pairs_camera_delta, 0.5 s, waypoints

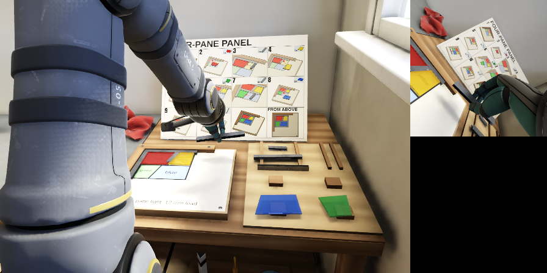R 32 -3 728, 27 72 64, 11 -68 72, 6, tips 13 30 104, 20 49 105, 5 49 105. Base. Camera 1269, -7 -90 -44

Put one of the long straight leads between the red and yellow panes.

position x=-122 y=+40 z=-12 rotation rx=-10.8 ry=-4.2 rz=+8.9 grip=-6 thumb thumb_x=+1 thumb_y=+9 thumb_z=-3 index index_x=-1 index_y=-6 index_z=-2 middle middle_x=+0 middle_y=-4 middle_z=-2 | base forward=+0 left=+0 turn_left=+0.0
